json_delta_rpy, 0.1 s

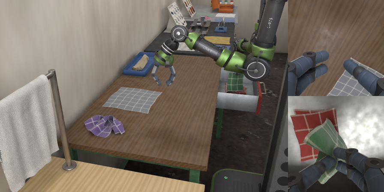R 154 -535 845, 0 -1 -100, 0 100 -1, 0, tips 0 -10 145, 12 5 146, -12 5 147. L 498 200 1057, 0 0 -100, 94 34 0, 22, tips 0 20 146, 12 -19 147, -12 -19 147. Base. Camera 223 1368 1585, 27 -85 -45, -96 -29 -3

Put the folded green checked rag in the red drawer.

{"right": {"position": {"x": 2.4, "y": 6.6, "z": -5.2}, "rotation": {"roll": -0.8, "pitch": -0.2, "yaw": -0.1}}}
